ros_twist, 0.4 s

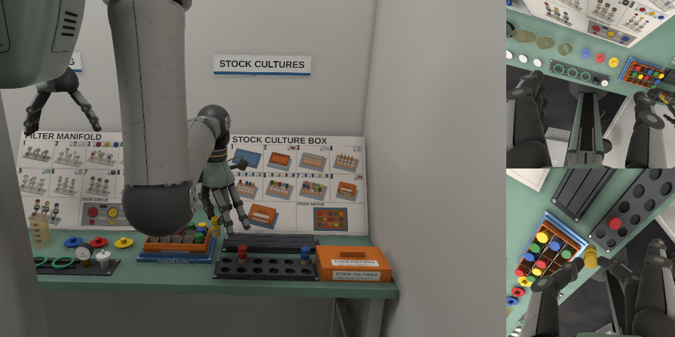R 337 -342 132, 0 0 -100, -84 -53 0, 17, tips 0 -18 145, 23 87 141, 0 17 146, -23 83 143. L 485 13 334, 0 0 -100, 0 -100 0, 126, tips 0 76 145, 23 -74 147, 0 -74 147, -23 -74 147. Base. Camera -487 -269 529, 93 -18 -32, -19 -98 1

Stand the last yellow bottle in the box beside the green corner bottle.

right_twist: {linear: {x: 0.091, y: 0.154, z: -0.011}, angular: {x: 0.01, y: -0.01, z: 0.02}}
right_gripper: {position: 0.003}
right_thumb: {thumb_x: 0.000, thumb_y: 0.000, thumb_z: 0.000}
right_index: {index_x: 0.000, index_y: 0.000, index_z: 0.000}
right_middle: {middle_x: 0.000, middle_y: 0.000, middle_z: 0.000}
right_ring: {ring_x: 0.000, ring_y: -0.004, ring_z: 0.000}
left_twist: {linear: {x: 0.000, y: 0.000, z: 0.000}, angular: {x: 0.00, y: 0.00, z: 0.00}}
left_gripper: {position: 0.126}
left_thumb: {thumb_x: 0.000, thumb_y: 0.000, thumb_z: 0.000}
left_index: {index_x: 0.000, index_y: 0.000, index_z: 0.000}
left_middle: {middle_x: 0.000, middle_y: 0.000, middle_z: 0.000}
left_ring: {ring_x: 0.000, ring_y: 0.000, ring_z: 0.000}
cmd_vel: {linear: {x: 0.000, y: 0.000}, angular: {z: 0.000}}
